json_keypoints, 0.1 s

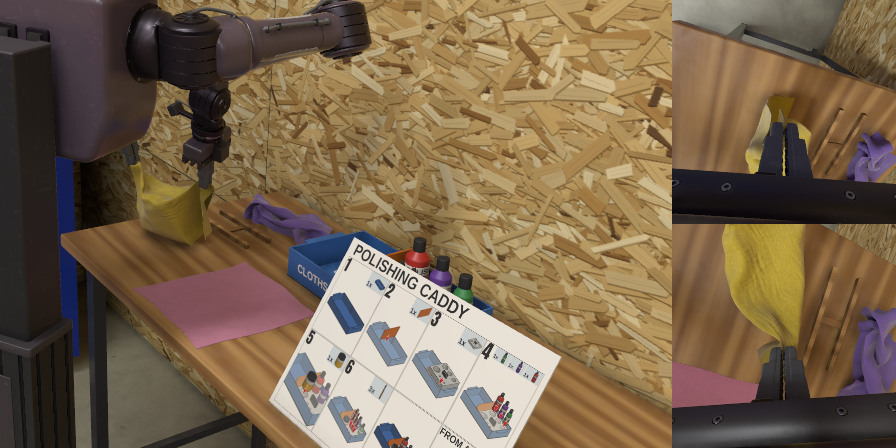R 424 -67 165, 26 16 -95, 96 -11 24, 2. L 457 132 165, 10 -20 -97, 94 -29 16, 2. Base. Camera -1156 -914 846, 87 30 -39, 36 -93 8
{"right": {"points": [392.8, -87.0, 279.5, 413.2, -66.1, 162.6, 434.6, -68.5, 168.0]}, "left": {"points": [445.0, 156.0, 281.5, 468.0, 128.8, 166.4, 446.8, 135.2, 162.8]}, "base": [0.0, 0.0, 0.000]}

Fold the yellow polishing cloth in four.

{"right": {"points": [380.4, -85.0, 267.6, 399.7, -64.0, 150.6, 419.0, -66.2, 155.1]}, "left": {"points": [432.4, 158.4, 269.5, 453.5, 132.0, 153.9, 433.9, 138.0, 150.8]}, "base": [-0.1, -0.2, -0.001]}
